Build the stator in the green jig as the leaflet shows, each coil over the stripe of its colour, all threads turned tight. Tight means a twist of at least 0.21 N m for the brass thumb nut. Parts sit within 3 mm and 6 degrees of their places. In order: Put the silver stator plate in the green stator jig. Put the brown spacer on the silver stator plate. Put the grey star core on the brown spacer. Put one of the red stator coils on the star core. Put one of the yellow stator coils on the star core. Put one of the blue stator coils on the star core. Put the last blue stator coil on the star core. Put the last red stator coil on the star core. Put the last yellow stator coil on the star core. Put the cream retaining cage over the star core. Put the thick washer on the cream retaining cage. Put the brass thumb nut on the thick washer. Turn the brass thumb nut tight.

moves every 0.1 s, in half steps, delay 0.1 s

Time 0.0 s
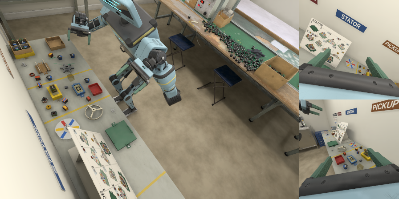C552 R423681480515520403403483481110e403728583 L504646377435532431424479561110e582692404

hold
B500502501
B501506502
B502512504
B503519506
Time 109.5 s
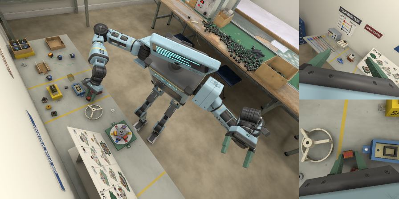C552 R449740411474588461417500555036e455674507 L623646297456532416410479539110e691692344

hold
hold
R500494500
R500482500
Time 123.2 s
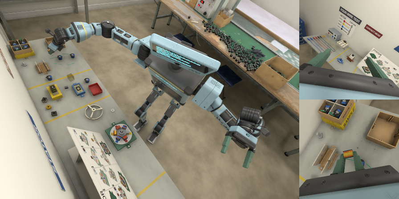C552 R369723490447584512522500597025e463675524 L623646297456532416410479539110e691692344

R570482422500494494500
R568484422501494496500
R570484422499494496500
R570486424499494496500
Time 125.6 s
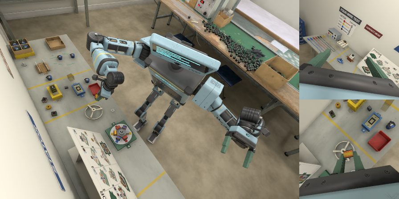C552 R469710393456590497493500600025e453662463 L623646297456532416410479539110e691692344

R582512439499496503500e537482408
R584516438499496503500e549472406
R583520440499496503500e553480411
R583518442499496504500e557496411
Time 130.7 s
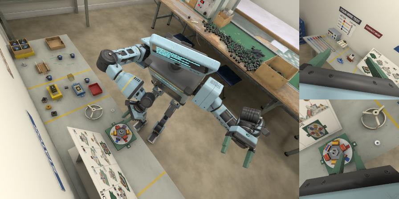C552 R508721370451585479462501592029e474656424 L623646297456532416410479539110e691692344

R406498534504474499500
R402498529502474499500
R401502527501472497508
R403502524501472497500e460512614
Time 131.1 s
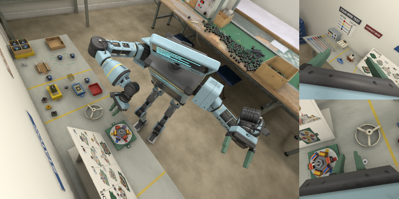C552 R488720378457585471443500582029e459656448 L623646297456532416410479539110e691692344

R410502522502472499515e475508601
R423500517500474500500
R439502514500480500504
R455502510500486500500
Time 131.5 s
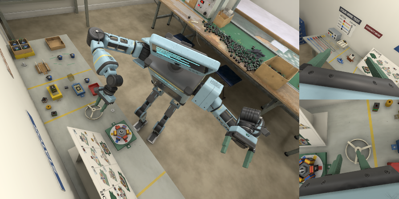C552 R469721384465586463427500569045e452659471 L623646297456532416410479539110e691692344

R470502506502490499500
R484500504502494499500
R492500503
hold
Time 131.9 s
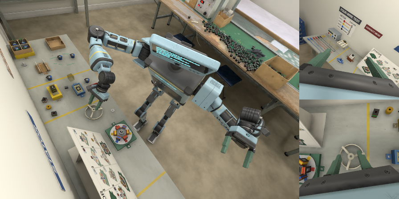C552 R461721385469587461422500562049e451661478 L623646297456532416410479539110e691692344

hold
hold
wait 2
R502508499500498500495
R501518497500498500488
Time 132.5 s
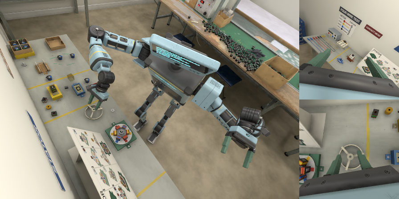C552 R461721386469587461422500562049e451661478 L623646297456532416410479539110e691692344

R501530497
R502538499
R500536500
R500528500e499508496
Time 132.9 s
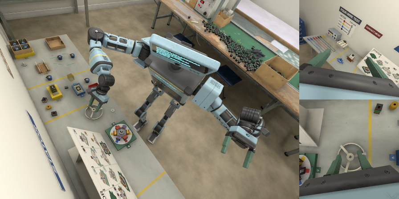C552 R461728385469587461421500561048e451664477 L623646297456533416410479539110e691692344

R500518500e499500498
R500510500
hold
hold
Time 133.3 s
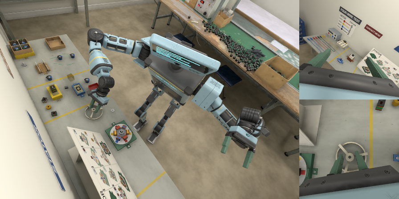C552 R461732385469587461421500562037e451665476 L623646297456532416410479539110e691692344

R500500500500500500463
hold
hold
hold
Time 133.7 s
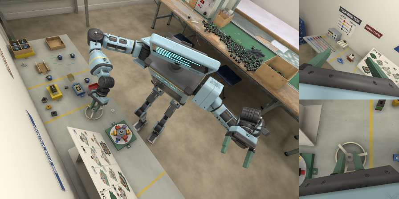C552 R461732385469587461421500562024e451665476 L623646297456532416410479539110e691692344

R500498500
R500488500
R500476500
R500462500
R500452500
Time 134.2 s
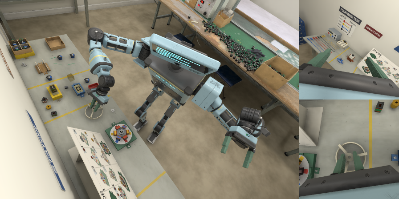C552 R461728385469587461421500561024e451664477 L623646297456532416410479539110e691692344

R500458500
R500472500
R500486500
R500494500
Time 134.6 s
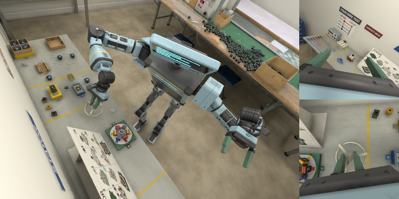C552 R461720385469587461421500562024e451661478 L623646297456532416410479539110e691692344

hold
R500498500
hold
hold
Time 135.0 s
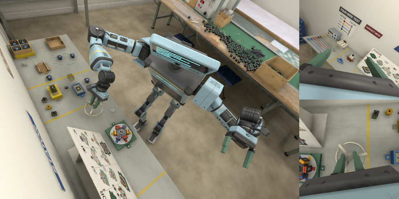C552 R461720385469587461421500561024e451661478 L623646297456532416410479539110e691692344

R503490497500498500500
R510480492e504482492
R528472477500494500500
R545470460500490500500
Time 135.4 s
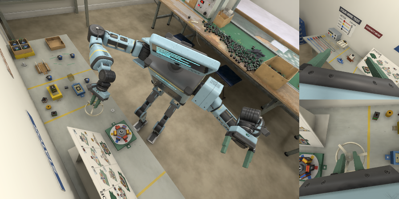C552 R463717384470586460420500560024e452659477 L623646297456532416410479539110e691692344

R563470450500490500500
R573470444500490500500e518468427
R580468444500488500500
R580466446500488500500
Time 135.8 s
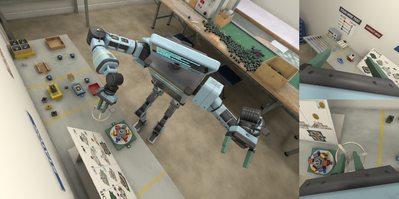C552 R477710372473587458416500554024e454654464 L623646297456532416410479539110e691692344

R580470446500490500500
R580478446500490500500e536476428
R579500448500486500500e536488430
R575522449498484501500e533506433
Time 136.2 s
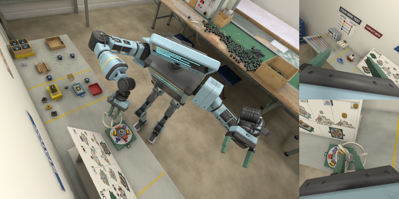C552 R495704360476587456411499546024e461648447 L623646297456533416410479539110e691692344

R560542459497486499500e526518444
R543548472499488498500
R527544482499492498500
R515532488500494500500
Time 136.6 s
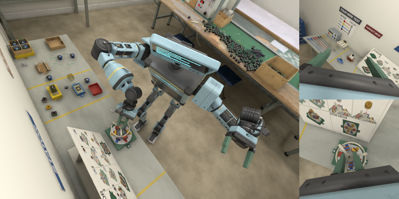C552 R507713352481587454407500537024e467651435 L623646297456533416410479539110e691692344

R509520495
R506510498500498500500
R502504499
hold
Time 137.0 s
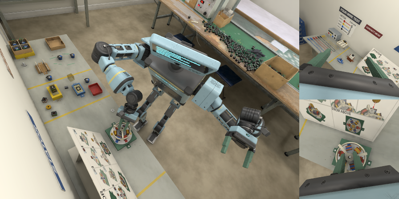C552 R509717351482587453406500535024e468654432 L623646297456532416410479539110e691692344

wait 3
R500508500
R500516500
R500520500
R500522500
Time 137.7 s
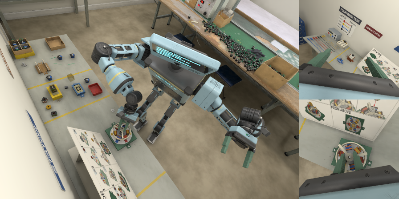C552 R509719351483587453406500535024e468655432 L623646297456532416410479539110e691692344

R503524501
R500524500
R500520500
R500518500
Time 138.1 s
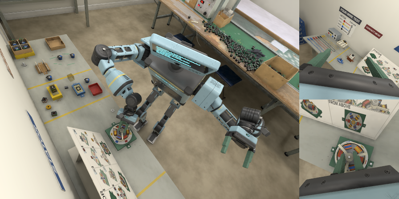C552 R509724351482587453406500535024e468658431 L623646297456532416410479539110e691692344

R500512500
hold
R500502500
hold
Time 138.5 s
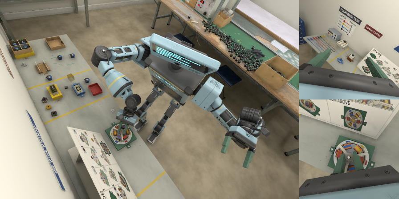C552 R509727351482587453406500535024e468660431 L623646297456532416410479539110e691692344

hold
R500502500500502500510
hold
hold
hold
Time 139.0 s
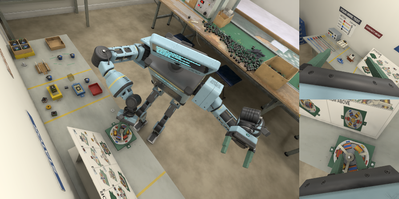C552 R509727350482586453407500536034e468660430 L623646297456532416410479539110e691692344

R498494501
R498482501e501484504
R504462505e503468508
R509440514
R505440537502502499500
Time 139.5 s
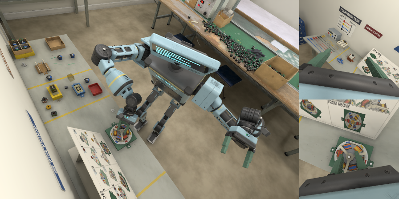C552 R509723351482587453407500536034e468656431 L623646297456532416410479539110e691692344

R493464569
R475496585502504499500
R459522587
R450538586502502499504e457520581
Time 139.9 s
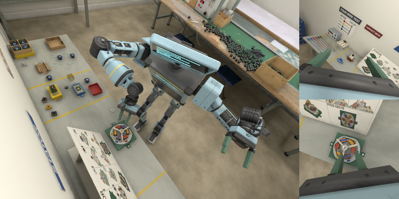C552 R508714364481587454407500538034e463652441 L623646297456532416410479539110e691692344

R449544582e462524584
R453540576502502499506e467526584
R459536568e475526577
R467528555501502502504e484522561
